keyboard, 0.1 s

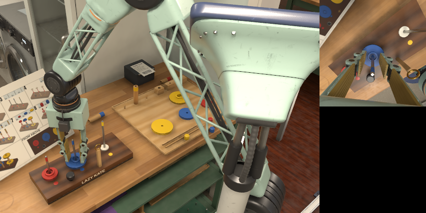R -276 933 886, 0 100 0, 100 0 -8, 44. Base. Camera 1012, 2 62 79, 100 -4 0

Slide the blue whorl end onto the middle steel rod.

> r11
